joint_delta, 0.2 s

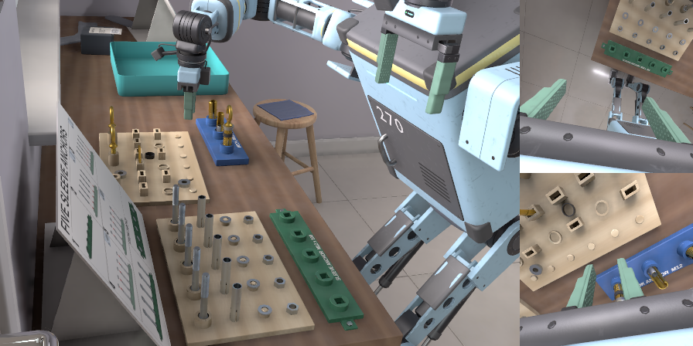R joints 137 70 -108 111 -86 86 -113, 465 -378 123, 0 -1 -100, -44 -90 1, 32. L joints 24 137 39 108 143 -95 41, 368 278 419, 0 0 -100, 0 -100 0, 110. Torso joints 352. Base. Camera 907 907 689, -40 -79 -47, -91 41 9

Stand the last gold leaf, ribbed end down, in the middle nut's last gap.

R465382521366516487412500 B500500500
